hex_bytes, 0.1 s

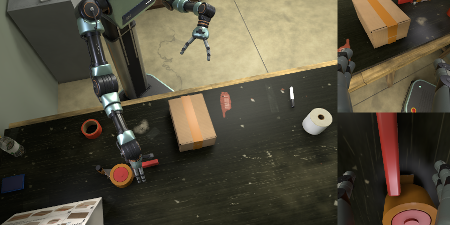R -217 1281 390, -1 100 0, 20 0 -98, 126, tips 0 -74 145, 12 74 147, -12 74 146. L 84 1121 950, -27 57 -78, -95 -1 32, 126, tips 0 75 146, 12 -74 147, -12 -74 147. Base. Camera 1318, -5 88 47, 100 5 0

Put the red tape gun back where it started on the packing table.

8028037C4800800800000800800800800800800800800800800800800800800800000800800800800800800800800800800800800
